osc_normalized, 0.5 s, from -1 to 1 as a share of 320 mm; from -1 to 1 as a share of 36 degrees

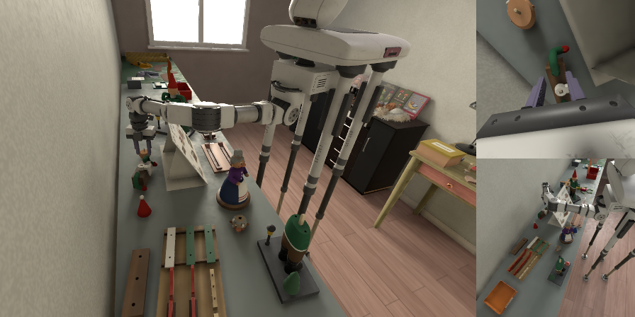R 711 -358 117, 1 3 -100, -80 60 1, 39. Base. Camera 985 577 716, -56 -62 -55, -78 62 9

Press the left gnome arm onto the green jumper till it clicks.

[-0.007, -0.001, -0.107, 0.015, -0.013, 0.014, 0.29, 0.000, 0.000, 0.000]
